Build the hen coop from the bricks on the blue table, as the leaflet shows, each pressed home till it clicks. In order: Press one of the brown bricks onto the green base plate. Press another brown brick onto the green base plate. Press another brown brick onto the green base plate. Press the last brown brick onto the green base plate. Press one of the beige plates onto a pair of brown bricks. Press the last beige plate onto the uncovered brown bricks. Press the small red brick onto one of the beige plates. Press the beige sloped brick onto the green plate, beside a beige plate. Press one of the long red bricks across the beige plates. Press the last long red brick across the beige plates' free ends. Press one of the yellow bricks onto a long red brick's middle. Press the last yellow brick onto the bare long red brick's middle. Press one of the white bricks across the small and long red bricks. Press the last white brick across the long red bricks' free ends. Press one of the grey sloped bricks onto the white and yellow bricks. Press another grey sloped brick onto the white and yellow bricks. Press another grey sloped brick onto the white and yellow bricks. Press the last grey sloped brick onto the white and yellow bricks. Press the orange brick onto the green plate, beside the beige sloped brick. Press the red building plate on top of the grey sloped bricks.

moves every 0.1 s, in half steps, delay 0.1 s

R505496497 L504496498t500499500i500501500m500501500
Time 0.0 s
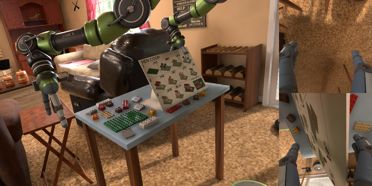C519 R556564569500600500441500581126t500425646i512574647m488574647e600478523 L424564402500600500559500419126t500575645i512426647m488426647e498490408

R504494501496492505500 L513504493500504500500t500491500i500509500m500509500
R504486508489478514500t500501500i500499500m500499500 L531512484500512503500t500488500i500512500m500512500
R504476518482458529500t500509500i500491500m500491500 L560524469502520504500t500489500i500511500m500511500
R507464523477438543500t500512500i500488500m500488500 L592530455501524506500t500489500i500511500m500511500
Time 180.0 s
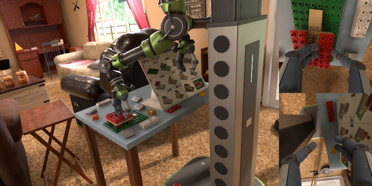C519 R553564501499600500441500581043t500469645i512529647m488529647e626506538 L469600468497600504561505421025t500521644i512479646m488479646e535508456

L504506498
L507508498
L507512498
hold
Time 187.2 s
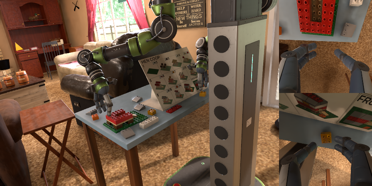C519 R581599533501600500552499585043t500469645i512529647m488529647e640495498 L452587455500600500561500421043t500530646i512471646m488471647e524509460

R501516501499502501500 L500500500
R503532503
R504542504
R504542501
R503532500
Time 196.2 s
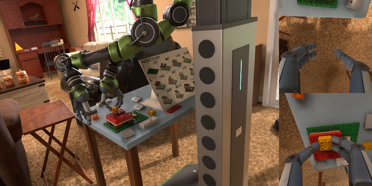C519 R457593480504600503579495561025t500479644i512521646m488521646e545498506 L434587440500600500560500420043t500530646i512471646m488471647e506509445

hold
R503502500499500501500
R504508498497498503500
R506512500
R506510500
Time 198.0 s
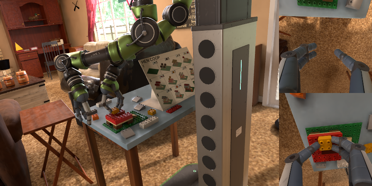C519 R457595479502600502579497561025t500479644i512520646m488520646e544498506 L433587440500600500560500420043t500530646i512471646m488471647e506509445

R509514502
R510518504
R513522504
R513522504
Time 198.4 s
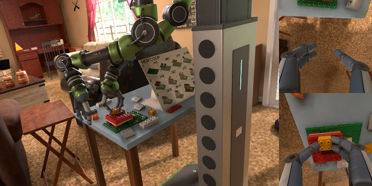C519 R457596479502600501579498561025t500478644i512520646m488520646e544497506 L434587440500600500560500420043t500530646i512471646m488471647e506509445

hold
Rt500531484i500475490m500475490
hold
hold
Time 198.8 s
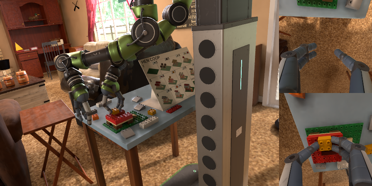C519 R457596479501600501579498561025t500478644i512520645m488520645e544497506 L434587440500600500560500420043t500530646i512471646m488471647e506509445

R507510501500500500500t500526489i500479493m500479493
R503502500t500518494i500485496m500486496
R501500499t500506498i500495499m500495499
Rt500499500i500500499m500500499
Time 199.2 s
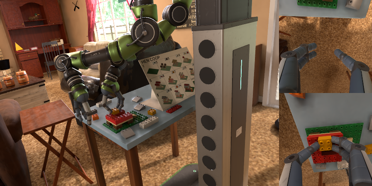C519 R457596479501600501579498561026t500478644i512521646m488521646e544497506 L434587440500600500560500420043t500530646i512471646m488471647e506509445

Rt500498500i500501500m500501500
Rt500498500i500501500m500501500
hold
R503496500
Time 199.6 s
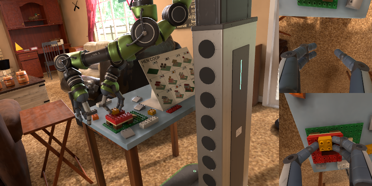C519 R457596479502600501579498561030t500475644i512523646m488523646e544497506 L433587440500600500560500420043t500530646i512471646m488471647e506509445

R503482500
R503462500t500497500i500504500m500504500
R504438501t500495501i500505500m500505500
R509420505497498500500t500496501i500505500m500505500 L504498501500502500500
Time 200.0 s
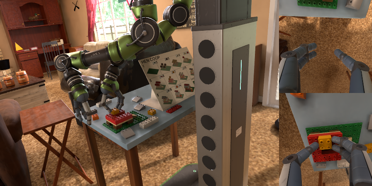C519 R457592479501600501579498561034t500474644i512525646m488525646e548499507 L433587440500600500560500420043t500530646i512471646m488471647e506509445

R519396515496500499500t500497501 L510490509497516500500
R535378527496504496500m500502501 L521484522493534499500
R557372544496510496500i500501501 L539480541491558498500
R577378561497514494500 L558480558493578496500
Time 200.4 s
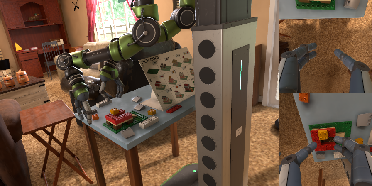C519 R461574482502600499579499561042t500470645i512528646m488529646e559504511 L435585442500600498550498413043t500530646i512471646m488471647e510509444

R596392576497518494500i500501500 L574484570496590496500
R605406587497522494500 L584488574497596494500
R612422594497524494500 L588494572500598494500
R617432598497526494500 L590500571501598493500
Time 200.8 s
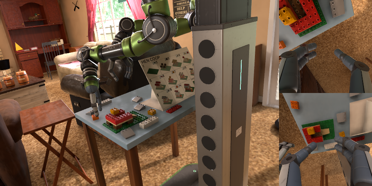C519 R476556495504600496586499552042t500470645i512529646m488529647e577508515 L448583454501600493499493400043t500530646i512471646m488471647e522506434

R618444602500526494500 L591504569503598494500
R620450606500526494500 L591506569504600493500
R620458609500526494500 L591508566504600493500
R621462610500526494500 L592510565504600493500
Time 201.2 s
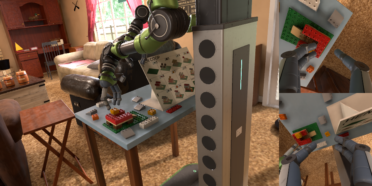C519 R496546513505600494593498538042t500470645i512530646m488529647e596509515 L463583466501600493443495418043t500530646i512471646m488471647e523503417

R620468612500526494500 L594512563505598494500
R620470612500526494500 L592516562507600493500
R619474613503526494500 L591520561507600493500
R619476613503526494500 L591524561504600493500
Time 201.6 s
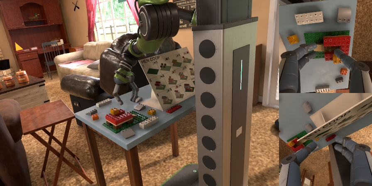C519 R517540532506599492597496523042t500470645i512530646m488529647e608506506 L479585477500600494406498465043t500530646i512471646m488471647e509500406

R619480613503526494500 L589528557505600494500
R620480612503526494500 L586534554505600494500
R620482612504526496500 L580542549505600494500
R621482610504526496500 L573548542507596495500
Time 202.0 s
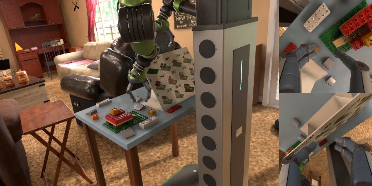C519 R538536551507599491600494507042t500470645i512530646m488529647e605505495 L494590487500600496403501524043t500530646i512471646m488471647e495501407

R621484610506526497500 L555548528507578495500
R626484609506528497500 L536542517507558498500
R628484606507528498500 L517528508504534498500
R632482601507530501500
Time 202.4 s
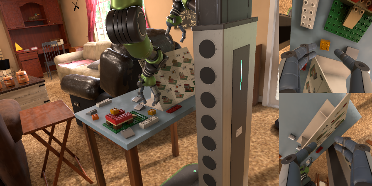C519 R559533570506600493599494491042t500470645i512530646m488529647e592507496 L503598491499600499423500564043t500530646i512471646m488471647e491501410

R636484594509530502500
R636484583510530504500 L500502500501500499500
R618488564512526505500
R593490544509520505500
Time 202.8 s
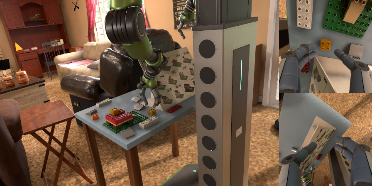C519 R581530586502600496596497473042t500470645i512530646m488529647e586508506 L503599492500600500426500567043t500530646i512471646m488471647e491501409

R555496523506512503500
R526498510
hold
hold
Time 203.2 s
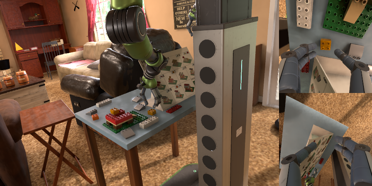C519 R590529590500600500594500466042t500470645i512530646m488529647e586509509 L503599492500600500426500567043t500530646i512471646m488471647e491501409

hold
hold
L500514500500496500500
L500528500501494501500
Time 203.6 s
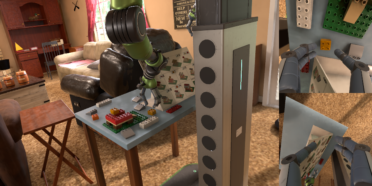C519 R590529590500600500594500466042t500470645i512530646m488529647e586509509 L503600492500600500426500567043t500530646i512471646m488471647e491501410

L500540500501494501500
L500540497500496500500
L500532497
L501522499
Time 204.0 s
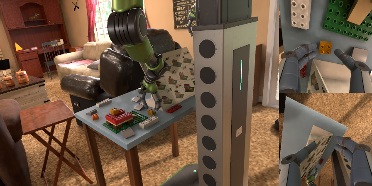C519 R590529590500600500594500466042t500470645i512530646m488529647e586509509 L503606492500600500424500565043t500530646i512471646m488471647e492503413

hold
L500504500
hold
Lt500496500i500504500m500504500
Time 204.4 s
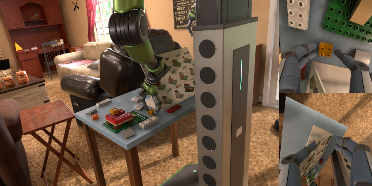C519 R590529590500600500594500466042t500470645i512530646m488529647e586509509 L503608492500600500424500565043t500530646i512471646m488471647e492503414

R501498499 Lt500488500i500512500m500512500
Lt500488500m500512500
Lt500497499i500502499m500503499
Lt500487495i500509497m500509497
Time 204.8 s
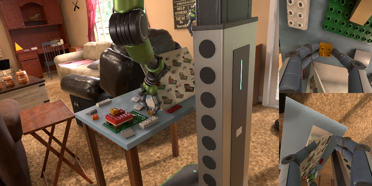C519 R590529590500600500594500466042t500470645i512530646m488529647e586509509 L503608492500600500424500565029t500523646i512478647m488478647e493503414

Lt500475488i500518493m500519493
Lt500469484i500525490m500525490
hold
Li500527489m500527489
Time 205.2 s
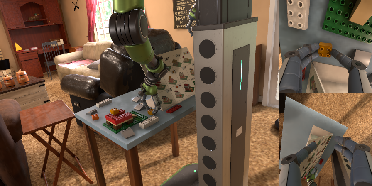C519 R590529590500600500594500466042t500470645i512530646m488529647e586509509 L503608492500600500424500565025t500520644i512478646m488478646e493503414

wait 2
L501484499
L501466499
L500448497500496500500
L496438496500490500500
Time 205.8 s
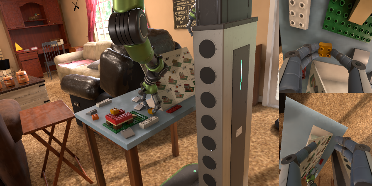C519 R590529590500600500594500466042t500470645i512530646m488529647e586509509 L503605492500600500424500565025t500520644i512478646m488478646e492502412

L487434491500478500500
L476436481499468499500
L468444476499460499500
L462452471499456499500
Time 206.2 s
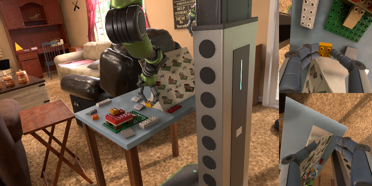C519 R590529590500600500594500466042t500470645i512530646m488529647e586509509 L500593490501600500416501554025t500520644i512478646m488478646e492500406

L459462471500454500500
L456468468500454500500
L456474468500456500500
L454478467499456499500
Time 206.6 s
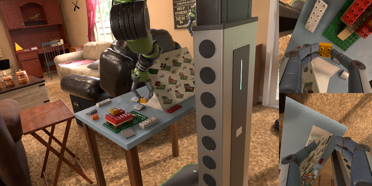C519 R590529590500600500594500466042t500470645i512530646m488529647e586509509 L493587485502600500404501529025t500520644i512478646m488478646e498498401

L455482467499456499500
L454484467499454499500
L455488467500454500500
L455490467500454500500
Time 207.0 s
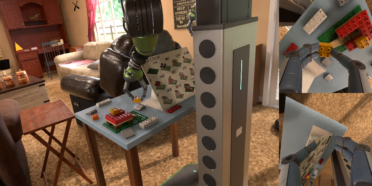C519 R590529590500600500594500466042t500470645i512530646m488529647e586509509 L485584479503600500400503502025t500520644i512478646m488478646e509496399

L455494467500456500500
L455496467501456499500t500472487m500528488
L455500467501456499500
L456502468500454500500
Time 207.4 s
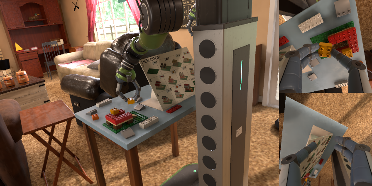C519 R590529590500600500594500466042t500470645i512530646m488529647e586509509 L477583474504600502403504475025t500520644i512478646m488478646e521497402

L457508469500454500500
L459514471500456500500
L465524476500458500500
L474532481500464500500
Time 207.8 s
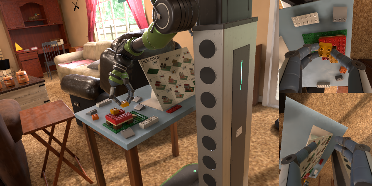C519 R591529590500600500594500466042t500470645i512530646m488529647e586509509 L470584468504600503413505450025t500520644i512478646m488478646e529498410

L484540488500476500500
L493542493500488500500
L497532497
hold
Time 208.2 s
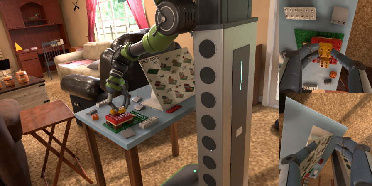C519 R590529590500600500594500466042t500470645i512530646m488529647e586509509 L467591467504600504421505439025t500520644i512478646m488478646e529500414

L501504499
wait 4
L500500497
hold
hold
hold
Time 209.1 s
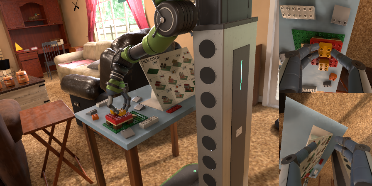C519 R590529590500600500594500466042t500470645i512530646m488529647e586509509 L467592466504600504421505439025t500520644i512478646m488478646e529500414

L499506499
L499512499500498497500
L497514500
L499512501t500473488i500527488
L497506500
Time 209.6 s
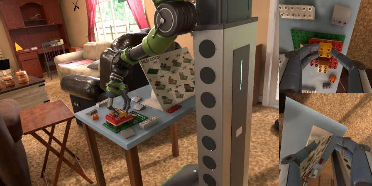C519 R590529590500600500594500466042t500470645i512530646m488529647e586509509 L467594466505600504422506438025t500520644i512478646m488478646e528501416

hold
L500502497
L501502496
L503502497
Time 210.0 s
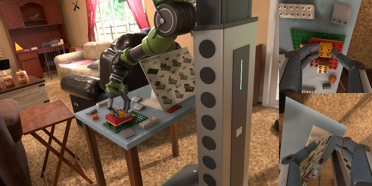C519 R591529590500600500594500466042t500470645i512530646m488529647e586509509 L466595466505600504422506438025t500520644i512478646m488478646e528501416

L504502498
L504502501
L503502503
L500502503
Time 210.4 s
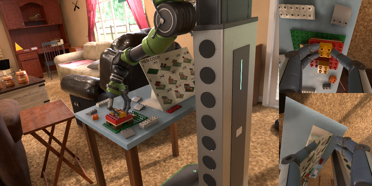C519 R590529590500600500594500466042t500470645i512530646m488529647e586509509 L467595466505600504422506438025t500520644i512478646m488478646e528501416

L496502502
L497504500
L499506499
L501510499
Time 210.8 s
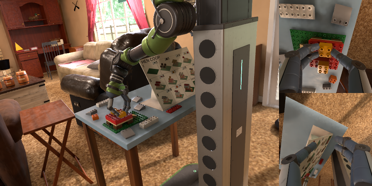C519 R591529590500600500594500466042t500470645i512530646m488529647e586509509 L467595467505600504422506438025t500520644i512478646m488478646e528501416

L503516497
L503520497
L503522497
L504520496500500500500
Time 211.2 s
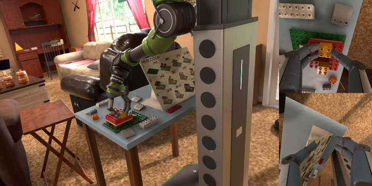C519 R591529590500600500594500466042t500470645i512530646m488529647e586508509 L467596467504600504422506438025t500520644i512478646m488478646e528501416

Lt500470485i500525491m500525490
hold
hold
L503510497t500475489i500521493m500521492
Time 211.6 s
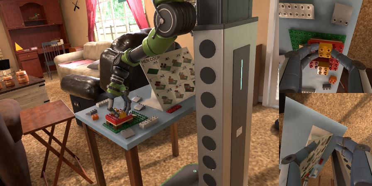C519 R591529590500600500594500466042t500470645i512530646m488529647e586508509 L467596467504600504422506438025t500520643i512478646m488478646e528501416

L501502499500500500500t500483494i500515496m500515496
L501500499t500494498i500505499m500505499
Lt500501500i500499500m500499500
Lt500502500i500498500m500498500
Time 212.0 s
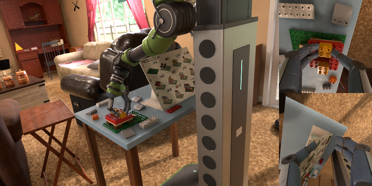C519 R590529590500600500594500466042t500470645i512530646m488529647e586509509 L467596467504600504422506438028t500522644i512477646m488477646e528501416

Li500498500m500498500
hold
L500496500
L500480500
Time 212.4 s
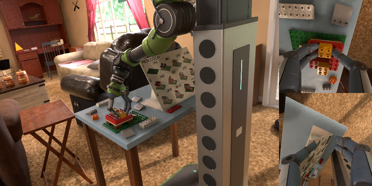C519 R590529590500600500594500466042t500470645i512530646m488529647e586509509 L467596466504600504422505438031t500523644i512475646m488475646e528501416

L500462500500496500500
L510454498501480501500
L522456496503460503500t500505501i500497500m500496500
L544468494503432503500t500506501i500496500
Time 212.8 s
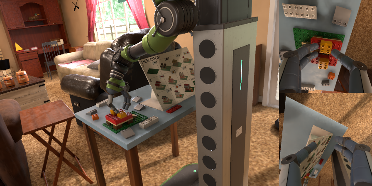C519 R590529590500600500594500466042t500470645i512530646m488529647e586509509 L468589466502600505428505430033t500524644i512474646m488474647e529500413

L561482493503410500500t500506501
L573498491501396499500
L580510492501390496500i500499500m500499500
L583520492500390494500t500501500
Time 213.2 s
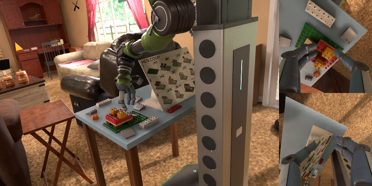C519 R590529590500600500594500466042t500470645i512530646m488529647e586509509 L480587465498600508478507403041t500529645i512471646m488471647e524499409

L583528492498390493500
L579540493497392492500
L571548497495396490500
L554550500492412490500
